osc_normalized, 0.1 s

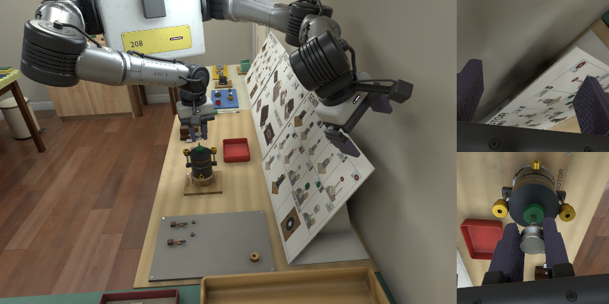R 310 34 982, 0 1 -100, -9 -100 -1, 23. L 702 253 1131, 11 60 -79, 21 -79 -57, 94. Base. Camera 1088 -167 1415, -79 30 -53, 38 92 -5

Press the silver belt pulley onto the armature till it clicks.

[-0.002, 0.000, -0.030, 0.000, 0.000, 0.000, 1.00, 0.000, 0.000, 0.000, 0.000, 0.000, 0.000, -1.00, 0.000, 0.000, 0.000]
